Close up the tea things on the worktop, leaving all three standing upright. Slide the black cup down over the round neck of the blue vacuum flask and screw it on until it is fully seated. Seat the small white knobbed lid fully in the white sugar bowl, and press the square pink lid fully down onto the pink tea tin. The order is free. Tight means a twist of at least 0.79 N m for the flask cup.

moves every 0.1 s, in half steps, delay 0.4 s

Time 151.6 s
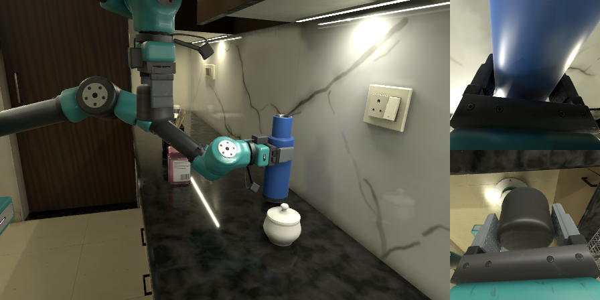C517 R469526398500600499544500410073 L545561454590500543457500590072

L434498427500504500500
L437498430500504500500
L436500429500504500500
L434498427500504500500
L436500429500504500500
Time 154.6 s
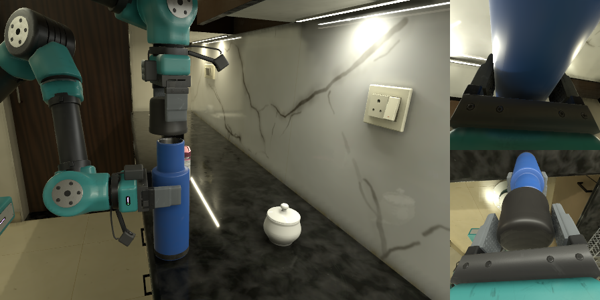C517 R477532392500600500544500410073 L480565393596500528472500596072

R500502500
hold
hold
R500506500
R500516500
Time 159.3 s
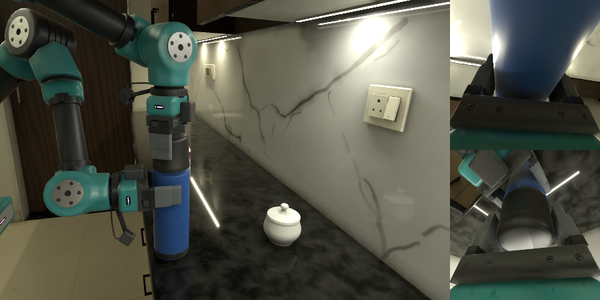C517 R476549391499600500534501594073 L480565393596500528472499596072

R504504502502570496500
R504504502502570496500
R503506500502570496500
R503506500502570496500
R504506499502570496500
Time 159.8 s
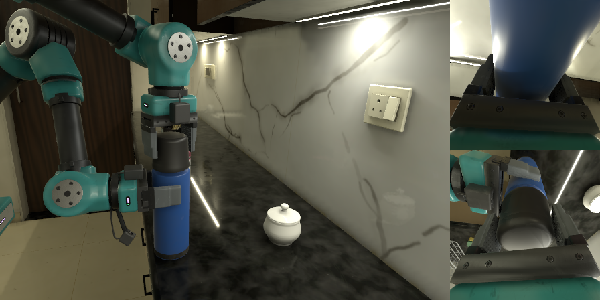C517 R476549392499600499585501553073 L480565393596500528472499596072

R504504499500572497500
R504504499500570497500
R503506500500570497500
R503506500500562497500
R503504500500544497500
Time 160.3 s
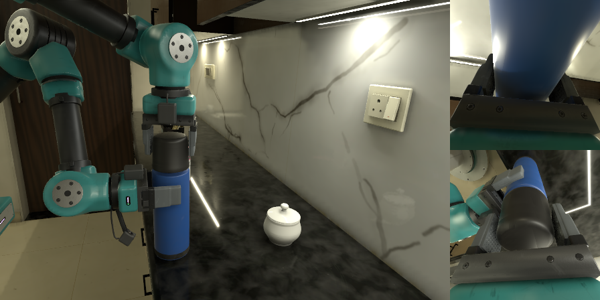C517 R477549392499600499599501489073 L480565393596500528472499596072

R503504500500524497500
R502504499500510497500
hold
hold
R503504500
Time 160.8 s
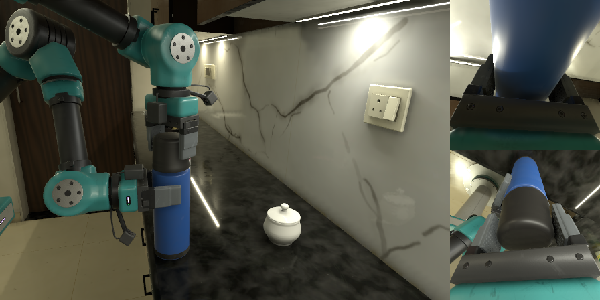C517 R477549392499600500580501440073 L480565393596500528472500596072

R500500500500500500511
R502498499500500497500
R502498499501476494500
R499500498500434497500
R499500498500406500500
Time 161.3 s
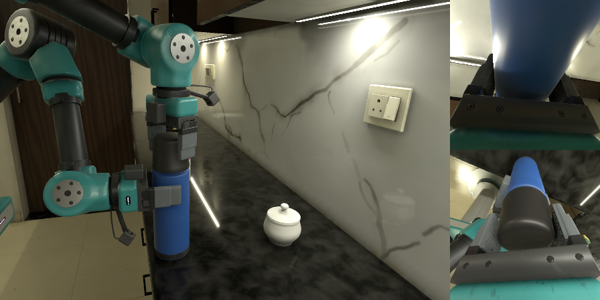C517 R477549392498600500579501438076 L480565393596500528472500596072

R500500500500400500500
R500500500499398498500
R500500500499398498500
R500500500500410500500
R500500500500448500500
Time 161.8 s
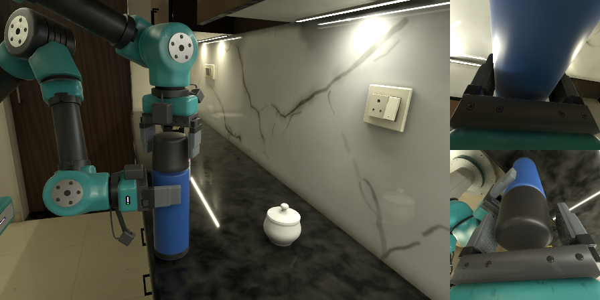C517 R477549391500600500600500494084 L480565393596500528472500596072

R500500500500484500500
hold
R500500500500500500460
R500500500500500500460
R500500500500500500460
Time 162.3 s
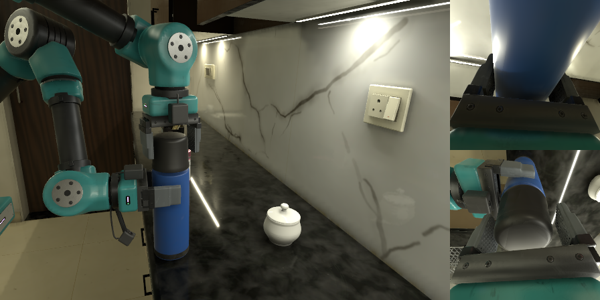C517 R477549391501600500585499553084 L480565393596500528472500596072

R500500500500500500490
R500500500500502500490
R500500500500502500490
R500500500500500500500
hold
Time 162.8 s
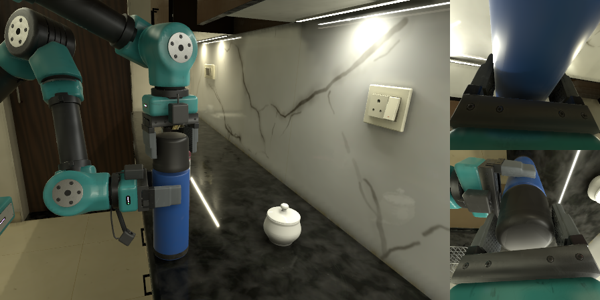C517 R477549391500600500585500553073 L480565393596500528472500596072

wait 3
R501502502500504500500
R501506502500516500500
R500510500500528500500
R500512500500532500500 L500500500502500499500
R500510500500532500500
R501510502500532500500
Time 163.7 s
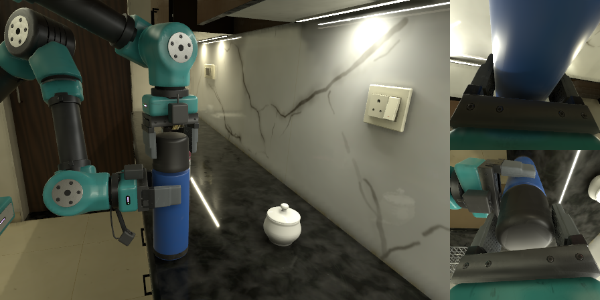C517 R477549391500600500586500551073 L480565393596500528472500596072

R501510502500534500500
R501510502500534500500
R498510501502534499500
R498510501502534499500
R501510502500534500500
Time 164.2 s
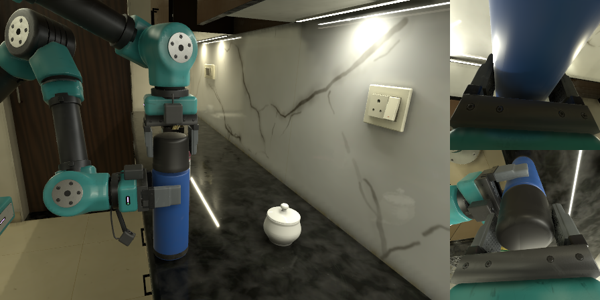C517 R477549391500600499597500524073 L480565393596500528472500596072

R501510502501536502500
R501510502503536500500
R501510502502528499500
R500500500500492500500 L500500500500500500500
hold
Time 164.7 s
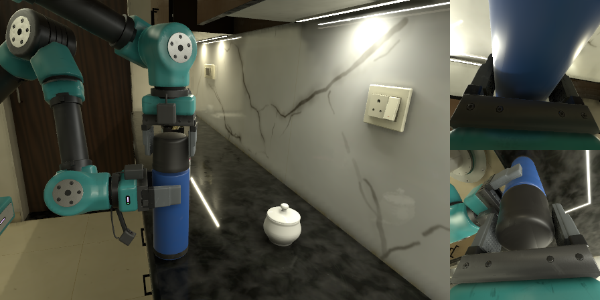C517 R477549391500600499600500495073 L480565393596499526474500596072

hold
hold
hold
R500502500499498498500
R500506500499506498500
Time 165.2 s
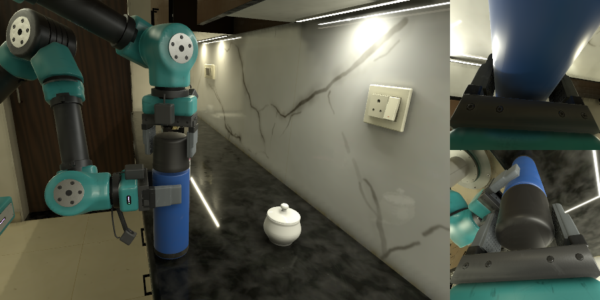C517 R477549391500600500599500489073 L480565393596499528472500596072

R503510500500514500500
R503512500500518500500
R500512500500520500500
R500510500500522500500
R501510502499520498500
hold
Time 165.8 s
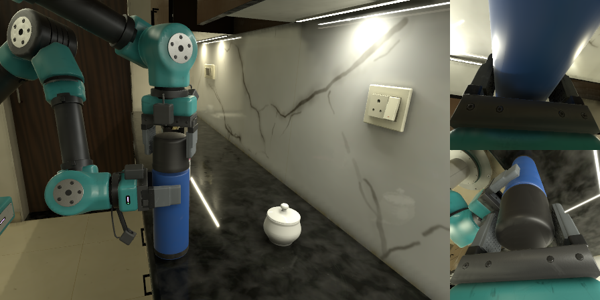C517 R477549391500600500599500484073 L481565393597499524476500597072

R503508500
R503508500502506499500
hold
hold
R501508502502508499500
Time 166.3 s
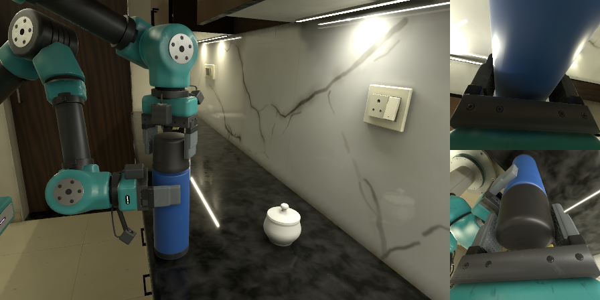C517 R477549391499600499597501475072 L480565393597499524476500597072

R501508502502516499500
R501508502502522499500
R501508502502524499500
R501508502502522499500
hold
R500508500
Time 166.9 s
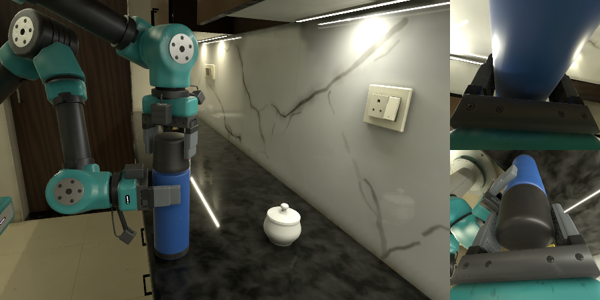C517 R477549391499600499595501470072 L481565393597499523477499597072

hold
hold
R500500500500500500500
hold
hold
hold
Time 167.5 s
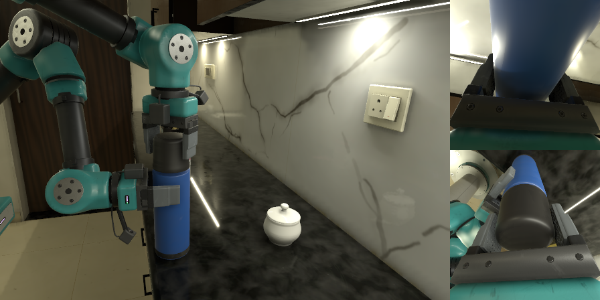C517 R477549391499600499593500464072 L480565393597499522478499597072

hold
R500500500500504500522
hold
hold
hold
hold
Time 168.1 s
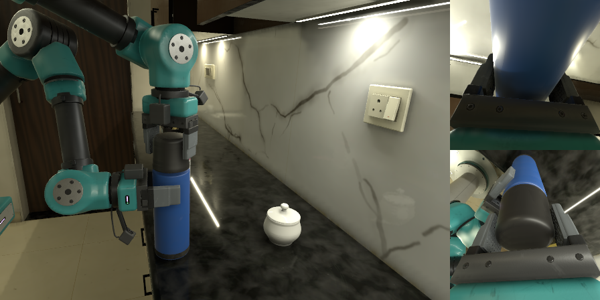C517 R477549391499600499594500466073 L480565393597499524476500597072

hold
R500492500502504499500
R501476502502508499500
R498456501
R494438499
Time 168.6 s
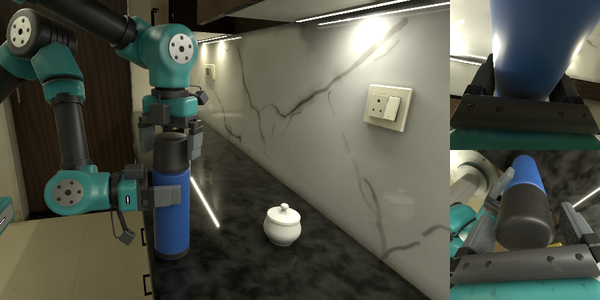C517 R477549391499600499593500464094 L480565393597499526474500597072

R477436500
R454446503
R439452500 L502492503
R437448489 L508478507
R445446480 L521472519500498500500
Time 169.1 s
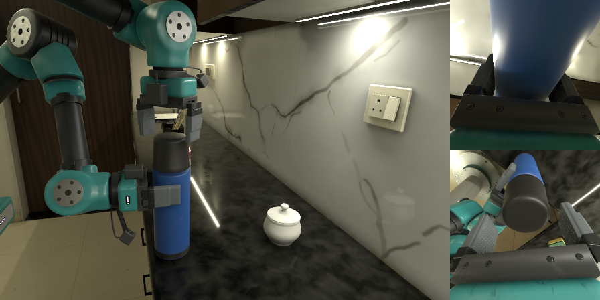C517 R475537391500600499592500461094 L480565393597499526474500597072

R468454472 L540484537500496500500
R485468478 L558496554500496500500
L564500561500496500500
R499496498 L569500568499494498500
R500500500 L572498571499494498500
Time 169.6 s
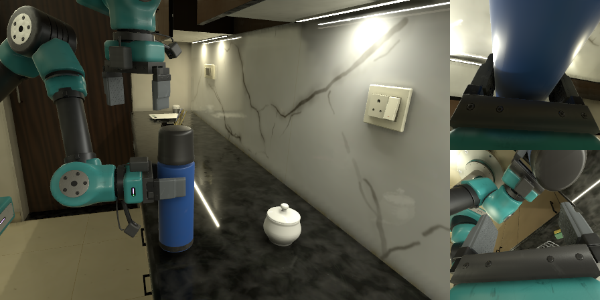C517 R461523388500600499592500461094 L485561398596500527473500596072

L570498569500494500500
L572498568500492500500
L572500568500492500500
L570500569500492500500
L569498568500492500500
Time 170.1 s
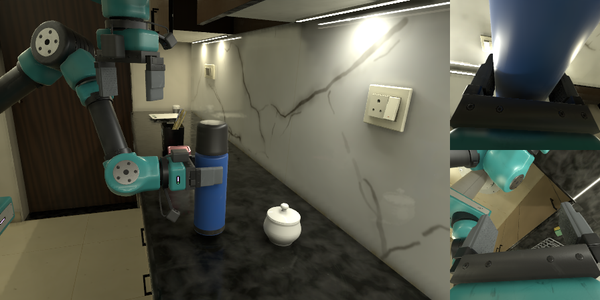C517 R460521387500600499592500461094 L504561416595499532468500595072

L571498566500492500500
L569498568500494500500
L570500569500494500500
L569498568500492500500
L572498568500492500500
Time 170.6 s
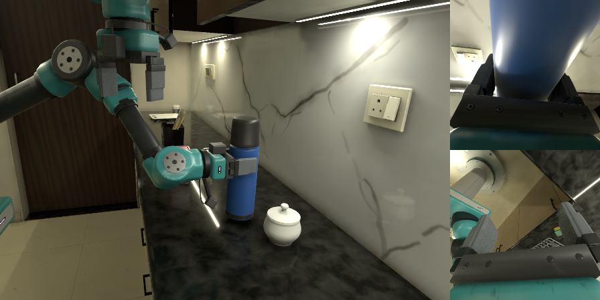C517 R460521387500600499592500461094 L524561434592500539461500592072

L569498565499494498500
L565498563499496498500
L554502552500496500500
L539506536
L521512517
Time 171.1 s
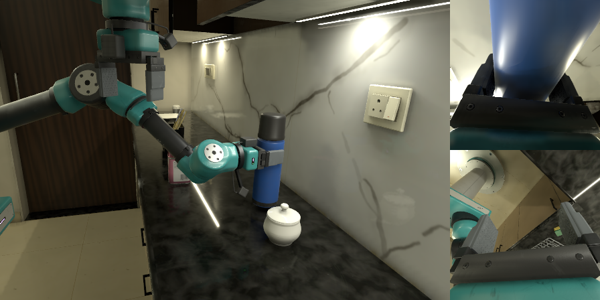C517 R460521387500600499592500461094 L543561453589500545455500589072

L509518508
L501518502500500500522
L500508500
hold
hold
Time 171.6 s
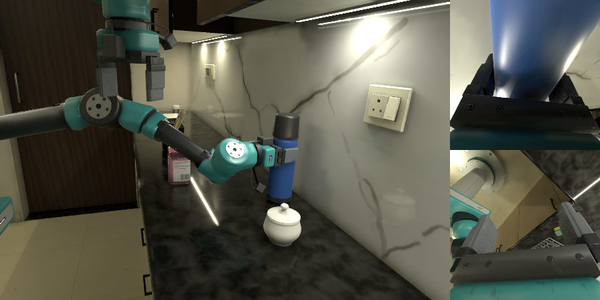C517 R460521387500600499592500461094 L552564462588500547453500588072

hold
hold
L492500496
L476500489
L458498480
